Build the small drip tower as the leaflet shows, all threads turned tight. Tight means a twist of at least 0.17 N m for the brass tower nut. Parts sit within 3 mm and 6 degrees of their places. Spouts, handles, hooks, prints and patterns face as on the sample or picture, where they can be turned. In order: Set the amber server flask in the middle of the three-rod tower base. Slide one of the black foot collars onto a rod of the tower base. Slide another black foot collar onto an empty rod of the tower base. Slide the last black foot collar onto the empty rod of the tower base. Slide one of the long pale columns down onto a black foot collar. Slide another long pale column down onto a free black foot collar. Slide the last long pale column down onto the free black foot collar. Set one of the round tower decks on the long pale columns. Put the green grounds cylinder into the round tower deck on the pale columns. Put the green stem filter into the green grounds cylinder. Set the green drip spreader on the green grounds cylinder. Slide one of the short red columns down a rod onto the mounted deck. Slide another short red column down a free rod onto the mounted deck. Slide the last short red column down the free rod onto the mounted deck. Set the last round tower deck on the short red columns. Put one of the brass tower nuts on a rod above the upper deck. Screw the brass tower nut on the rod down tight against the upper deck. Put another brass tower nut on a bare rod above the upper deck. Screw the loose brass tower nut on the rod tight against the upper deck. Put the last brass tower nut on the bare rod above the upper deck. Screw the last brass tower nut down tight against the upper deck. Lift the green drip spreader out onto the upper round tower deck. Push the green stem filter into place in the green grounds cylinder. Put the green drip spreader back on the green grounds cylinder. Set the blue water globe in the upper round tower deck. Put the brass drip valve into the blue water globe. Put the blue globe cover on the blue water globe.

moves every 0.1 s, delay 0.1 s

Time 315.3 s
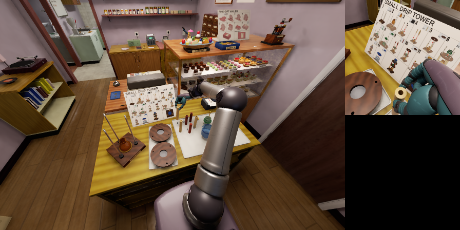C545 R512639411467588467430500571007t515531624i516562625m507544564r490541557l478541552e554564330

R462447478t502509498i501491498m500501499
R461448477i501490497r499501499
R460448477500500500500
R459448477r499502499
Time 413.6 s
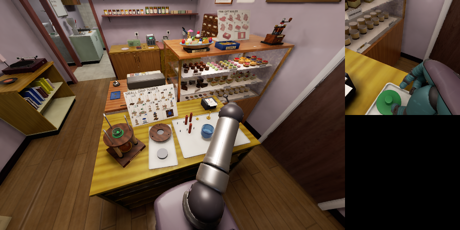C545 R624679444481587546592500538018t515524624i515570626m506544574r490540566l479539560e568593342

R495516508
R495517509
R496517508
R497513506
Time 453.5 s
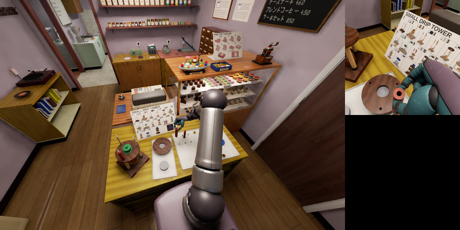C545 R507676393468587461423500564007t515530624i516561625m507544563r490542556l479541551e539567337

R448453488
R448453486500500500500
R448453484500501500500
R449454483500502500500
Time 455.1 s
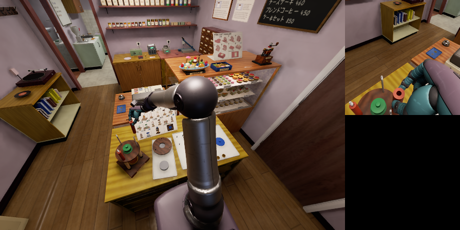C545 R438635367465587464429500571008t516530624i516561625m507545562r490543556l478542551e515542305

R496514496
R500508498
hold
hold
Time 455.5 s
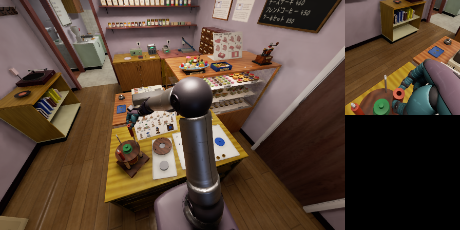C545 R436639365464587465430500571008t516530624i516561625m507545562r490543556l478542551e514543306

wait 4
R503499500
hold
hold
hold
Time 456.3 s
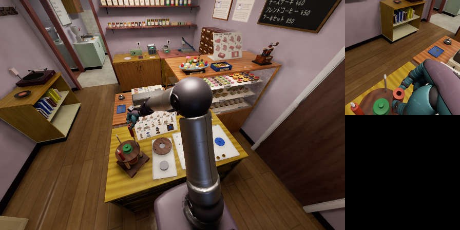C545 R436639366464587465430500571008t516530624i516561625m507545562r490543556l478542551e515543306

hold
R501501499
R501503499501500500500
R502506499
R502508500
R502511500501500500500
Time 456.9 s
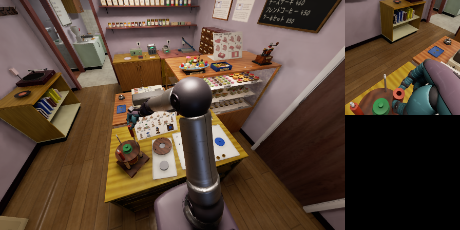C545 R436640366465587465430500571008t516530624i516561625m507545562r490543556l478542551e515544307

R502514500
R502519499
R502524499
R501529499
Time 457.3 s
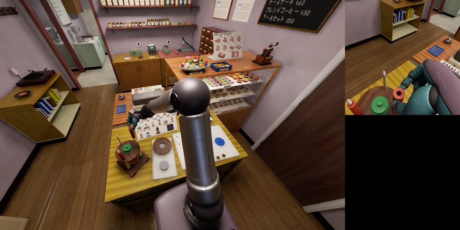C545 R437646366465587466430499571008t516530624i516561625m507545562r490543556l478542551e514546311

R501534500
R501537500
R502538499
R502538498
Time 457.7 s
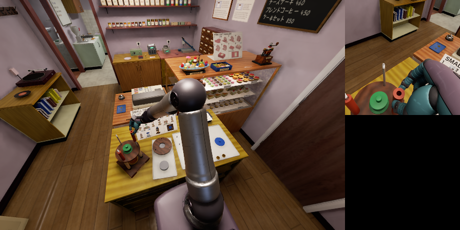C545 R436656366465587466430499571008t516530624i516561625m507545562r490543556l478542551e514550317

R502537499e499522525
R502534499e499521523
R501528499e499519520
R501520499
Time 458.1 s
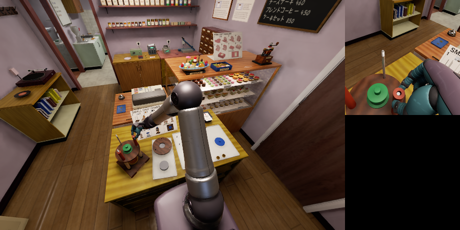C545 R436670366465587466430499571008t517530624i516561625m507545562r490543556l478542551e515558328

R501513499t501513496i501488496
R502507499t500505499i500496499
Rt500499500i500501500
Rt500497500i500503500
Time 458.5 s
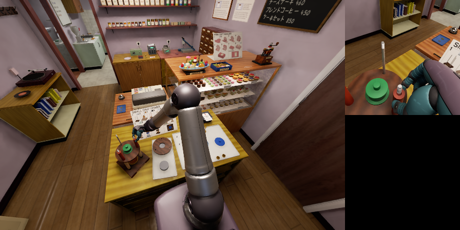C545 R436675366465587466430499571008t516530624i516561625m507545562r490543556l478542551e515561330

Rt500495500i500505500
Rt499493500i500509500m500499505r500498504l501498502
Rt499496500i500507500m500499506r500499504l501497503
Rm500500506r500498507l500499504
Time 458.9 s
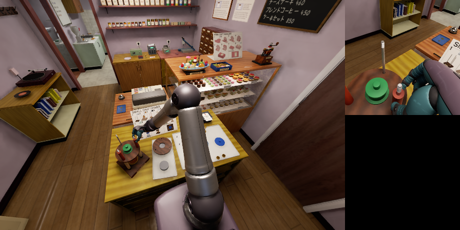C545 R437675366465587466430499571016t516525624i516567625m507545563r490542556l478541551e515561330

Rm499500506l500499503
Ri499500500m499500505r500500504
Rm500499505r500500502l500500502
Rm500500502r500500502l500500502
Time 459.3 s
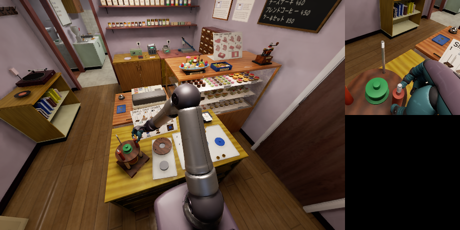C545 R437675366465587466430499571020t516523624i516571625m506544572r490540563l478539556e515561330

Rm500500501r500500502
Rm500500501r500500502l501500502
hold
R502496501l501500502
R504491502
R508485506
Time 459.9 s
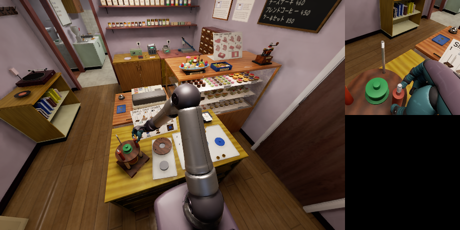C545 R437675366465587466430499571019t516523624i515571625m506543574r490541566l479539559e515561330

R513479509
R521478514t499498500i500501500
R531480520500501499500
R541486525500502499500
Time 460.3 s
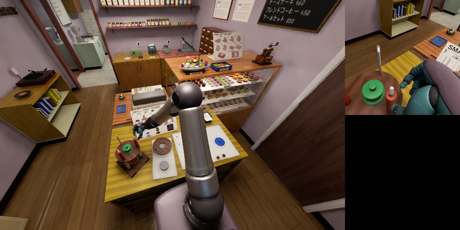C545 R441668370465587466430499571020t515522624i515572625m506543574r490541566l479539560e517556326

R549492529501502499500
R556500531501502499500
R559506531501502499500
R561512531e519511514
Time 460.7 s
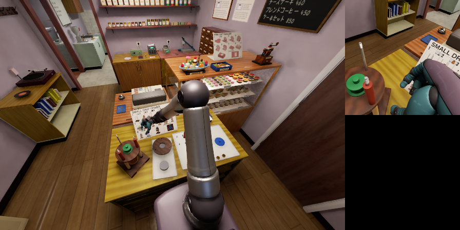C545 R455666378465588468431499573022t515521624i515572625m506543574r490541566l479539560e521555326

R561515531501502499500e519514516
R561517530501502499500e519517517
R560518530501503499500
R560519529501503499500
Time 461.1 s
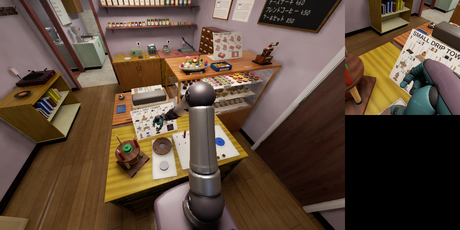C545 R475671389465588469433500574022t515521624i515572625m506543574r490541566l479539560e528560331

R560520529501503499500
R560521528501503499500
R559522528501503499500
R558523528501504499500e521530519
